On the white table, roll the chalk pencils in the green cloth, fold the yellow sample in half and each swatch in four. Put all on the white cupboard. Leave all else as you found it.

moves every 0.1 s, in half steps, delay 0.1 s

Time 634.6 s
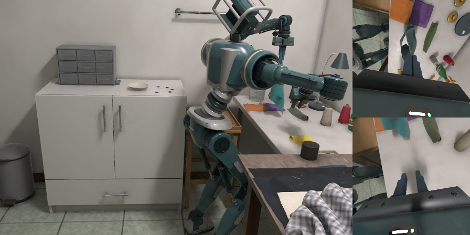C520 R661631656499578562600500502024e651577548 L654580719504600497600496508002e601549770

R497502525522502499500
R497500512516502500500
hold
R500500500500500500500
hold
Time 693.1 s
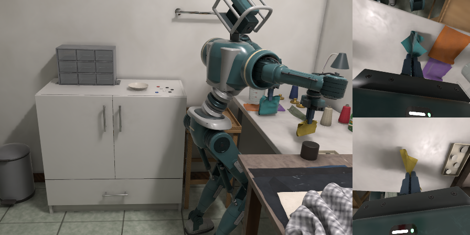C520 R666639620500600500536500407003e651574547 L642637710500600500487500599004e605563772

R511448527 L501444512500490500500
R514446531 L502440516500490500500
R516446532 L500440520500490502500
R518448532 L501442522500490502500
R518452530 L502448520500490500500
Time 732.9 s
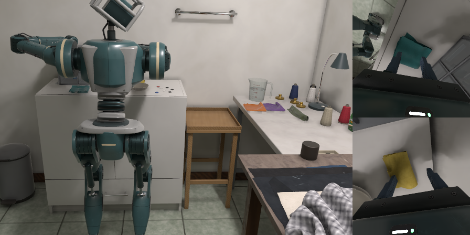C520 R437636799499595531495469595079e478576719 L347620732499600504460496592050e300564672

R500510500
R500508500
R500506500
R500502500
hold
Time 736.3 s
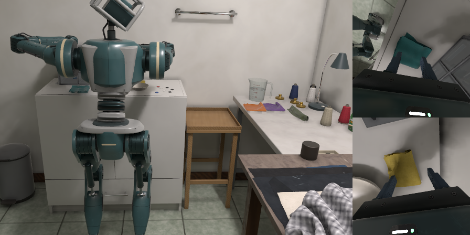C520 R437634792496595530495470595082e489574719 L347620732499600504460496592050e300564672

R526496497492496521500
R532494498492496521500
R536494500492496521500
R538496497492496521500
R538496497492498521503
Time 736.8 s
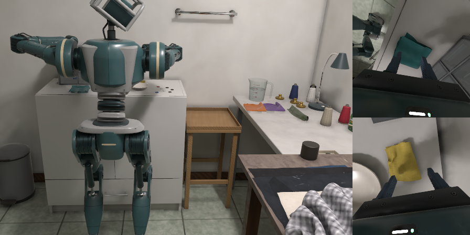C520 R445633791476594523497475597082e501577717 L347620732499600504460496592050e300564672

R534496498492498521500
R528496499492496521500
R518496498492496521500
R512498499494498519500
R504498500497498510500
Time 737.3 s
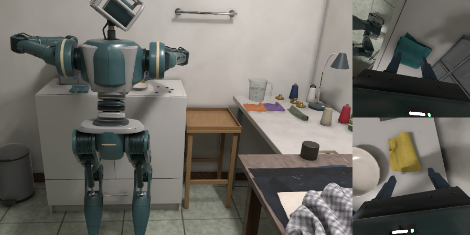C520 R453632791457589516499482598085e509581714 L347620732499600504460496592050e300564672

hold
hold
hold
R494502501503502492500
R484502504506504483497
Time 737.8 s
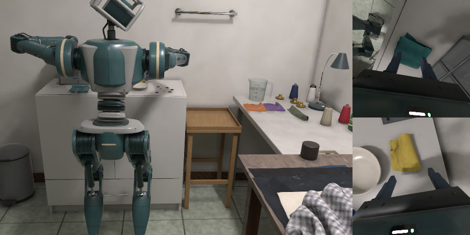C520 R453631790453587514499483599085e510582714 L347620732499600504460496592050e300564672

R471500508508504479500e473472511
R459500509509504477500e459476515
R451498510509504477500e449480514
R445500509508504479500
R443500509508504479500
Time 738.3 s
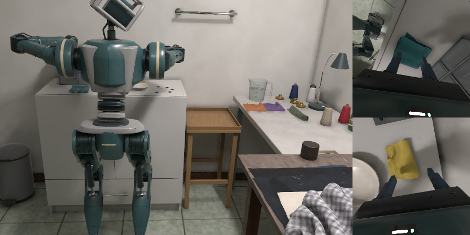C520 R445632792471593522498476597082e501577717 L347620732499600504460496592050e300564672

R445498509510504479497
R457498507510504479500
R466500504508502481500
R472510501504502485500
R480518498503502490500
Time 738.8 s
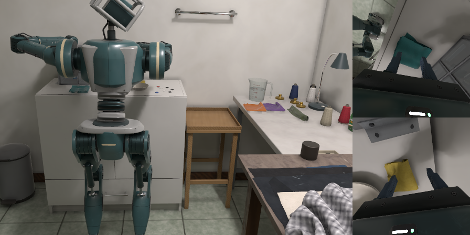C520 R431631795490595530496470595079e483574720 L347620732499600504460496592050e300564672

R485526496501502490500
R491526495501502492500
R496520498
R498514500500500498500
R500510500
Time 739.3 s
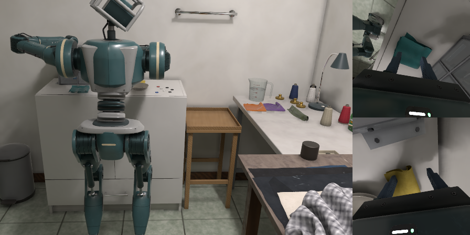C520 R428637794498595531495469595079e476576719 L347620732499600504460496592050e300564672

R500506500
hold
hold
R500502498
R497502494
R497502490
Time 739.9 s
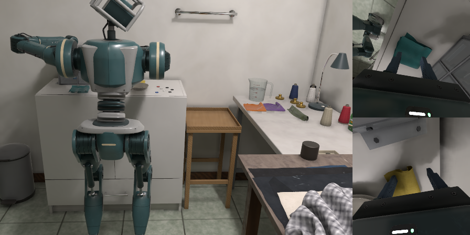C520 R428638794499595531495469595079e475577719 L347620732499600504460496592050e300564672

R497502488
R496502486
R496502484
R496502486e510488501
R497502488e506488501
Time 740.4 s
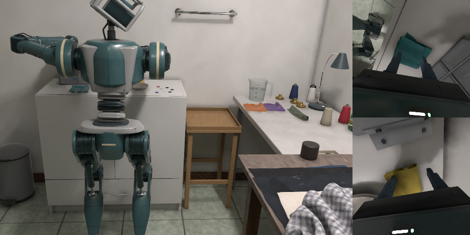C520 R427638790499595531495469595079e478576719 L347620732499600504460496592050e300564672

R497502490e508496499
R497502492
hold
hold
hold
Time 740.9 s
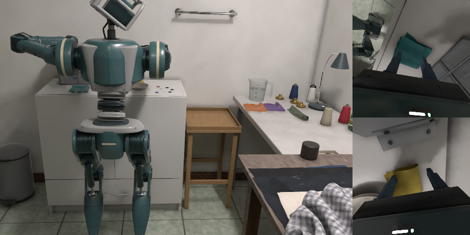C520 R426638788499595531495469595079e480575719 L347620732499600504460496592050e300564672

R500496502
R500490502
R500480502
R502476502
R506478499497498506500
R512480499493498511497
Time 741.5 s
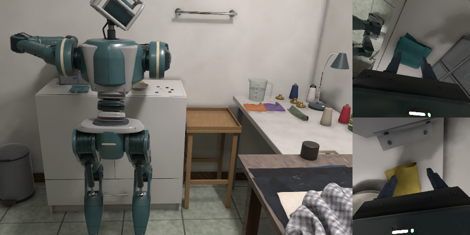C520 R426635788499595531495469595079e480573720 L347620732499600504460496592050e300564672

R526480497493498513500
R538480496493498513500
R548480494493498513500
R552480494493498513497
R554482496493498513500
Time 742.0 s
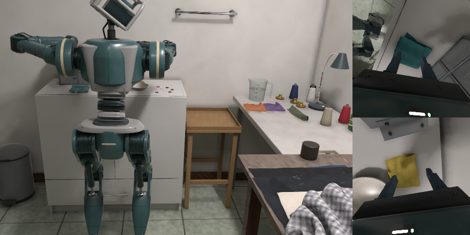C520 R434629787487596525496474597076e492572719 L347620732499600504460496592050e300564672

R552484494491498513500
R548486494491498513500e547498486
R542488495493498513497
R530490496494496515500
R518494498493496513500
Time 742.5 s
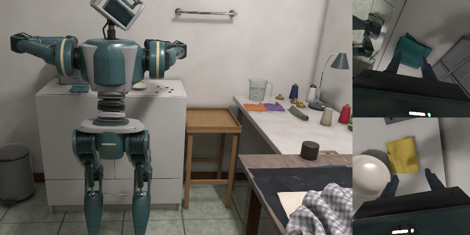C520 R447625786475595519497480598070e507572716 L347620732499600504460496592050e300564672

R510498499
R502500500498500502500
hold
hold
hold
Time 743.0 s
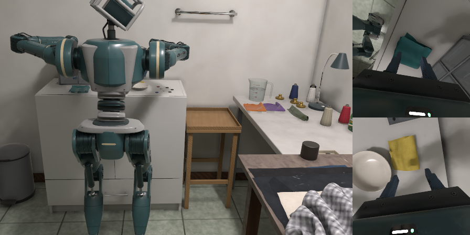C520 R450624785468594515497483598070e509574715 L347620732499600504460496592050e300564672

hold
R499498494498508496497 L502500500500494500500
R501498488495514495495 L506498499500488500500
R502498480493516495500 L512496499500486500500
R500496470493516493500 L518496498498488500500
R499492460493516493500 L524494497498488500500
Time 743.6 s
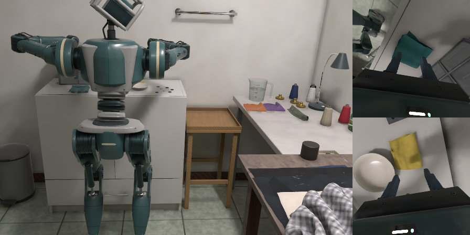C520 R450624782473595515506487599065e510572714 L349620732499600504453496588050e300563673

R499492454495514495495 L528494497500486498497
R498492448493514495500e521478489 L532492496500486498500
R497490442493516493500e519476490 L534492496500488500500
R494488436493516493500 L538490497500488500500
R496488434493516493495 L540488497498486500500
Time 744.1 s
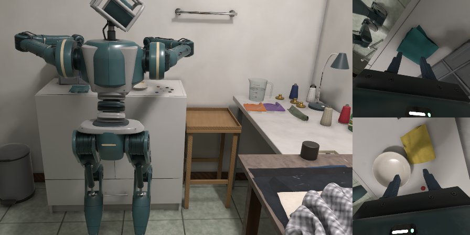C520 R449621768481597513520491598060e515568712 L357618731499600503442497582047e303563677

R496488432493516495500 L540490495498486500500
R496488432493514495500 L540492495500488498500
R496490432493514493500 L540490495500488498500
R496488434493516493495 L538490497498486500497
R496488436493516495500e507480493 L538490497498486500500
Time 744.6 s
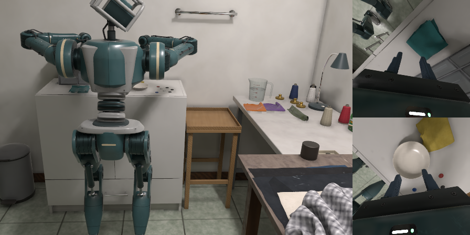C520 R448618749489599510534495594051e520564709 L368615730499600502432498574047e308560683

R497490438493516495500 L536492498500488500500
R497490444493516493500 L532492496500488500500
R496492450491514493496 L528494497500486498500
R495492458493514495500 L524494499500486498500
R498494466493516495497 L520496498498488500500
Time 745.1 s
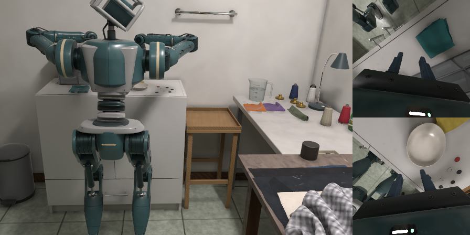C520 R447615733496600504547498588046e520560708 L377613729499600501423499564044e314558689

R499496474493516495500 L514496498498488500500
R500498484493514493500 L510498499500488500500
L504500500500492500500
L500500500
R500500500500500500500
